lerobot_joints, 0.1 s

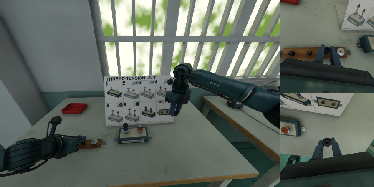R joints 94 36 -82 87 -87 101 -154, 509 -180 138, 0 0 -100, 44 -90 0, 24. L joints 81 83 -100 138 -150 51 68, 435 272 50, 74 -12 -66, -17 -99 0, 18. Torso joints 341. Base. Camera 121 -1 448, 89 -1 -46, -1 -100 0
{"right_j1.pos": 94.4, "right_j2.pos": 36.3, "right_j3.pos": -81.9, "right_j4.pos": 87.3, "right_j5.pos": -86.9, "right_j6.pos": 101.2, "right_j7.pos": -154.4, "right_grip.pos": 22, "left_j1.pos": 81.0, "left_j2.pos": 82.8, "left_j3.pos": -99.9, "left_j4.pos": 138.5, "left_j5.pos": -150.1, "left_j6.pos": 51.4, "left_j7.pos": 68.2, "left_grip.pos": 16, "t1.pos": 340.8, "forward.pos": 0.0, "left.pos": 0.0, "turn_left.pos": 0.0}

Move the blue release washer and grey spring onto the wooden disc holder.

{"right_j1.pos": 94.4, "right_j2.pos": 36.3, "right_j3.pos": -81.9, "right_j4.pos": 87.3, "right_j5.pos": -86.9, "right_j6.pos": 101.2, "right_j7.pos": -154.4, "right_grip.pos": 14, "left_j1.pos": 80.3, "left_j2.pos": 82.4, "left_j3.pos": -100.2, "left_j4.pos": 138.0, "left_j5.pos": -151.4, "left_j6.pos": 51.0, "left_j7.pos": 68.9, "left_grip.pos": 11, "t1.pos": 340.8, "forward.pos": -0.2, "left.pos": -0.1, "turn_left.pos": 0.0}
